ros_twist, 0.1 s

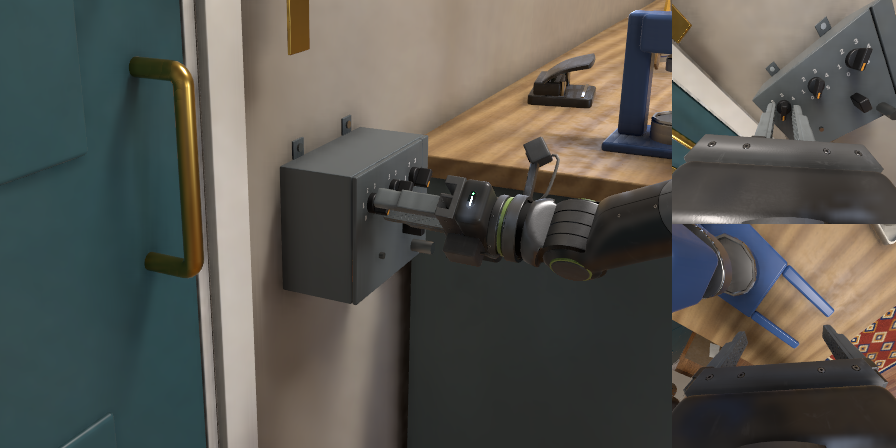R 594 87 113, 0 -1 -100, 0 -100 1, 110. L 518 653 22, 71 70 2, 53 -52 -67, 24. Camera -419 1002 365, 90 -27 -34, -29 -96 -1

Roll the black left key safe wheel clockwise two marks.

right_twist: {linear: {x: 0.000, y: 0.000, z: 0.000}, angular: {x: 0.00, y: 0.00, z: 0.00}}
right_gripper: {position: 0.110}
left_twist: {linear: {x: 0.000, y: 0.000, z: 0.000}, angular: {x: 0.00, y: 0.00, z: 0.00}}
left_gripper: {position: 0.000}
